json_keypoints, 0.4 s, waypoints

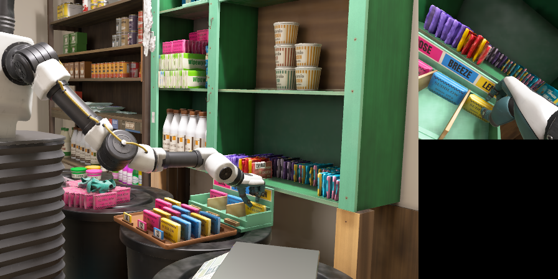R 618 -532 715, 42 2 -91, 89 -20 40, 8, tips 15 32 124, 15 65 125, 7 45 62, -10 43 56, -22 42 51. Base. Camera -635 -1417 1087, 75 65 -11, 66 -75 2
{"arm": {"points": [568.0, -534.4, 824.5, 605.4, -529.3, 709.7, 630.6, -534.9, 721.2], "thumb": [15.4, 31.7, 123.8], "index": [15.3, 64.7, 125.0], "middle": [6.8, 45.1, 62.5], "ring": [-10.0, 43.3, 55.6], "little": [-22.0, 41.9, 50.7]}, "base": [0.0, 0.0, 0.000]}

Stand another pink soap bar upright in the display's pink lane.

{"arm": {"points": [555.2, -517.9, 849.7, 589.2, -511.8, 733.6, 619.0, -518.4, 746.7], "thumb": [15.4, 27.6, 123.9], "index": [15.3, 67.1, 125.0], "middle": [6.8, 44.1, 68.5], "ring": [-10.0, 40.6, 60.3], "little": [-21.5, 39.8, 54.3]}, "base": [0.1, 0.1, 0.000]}
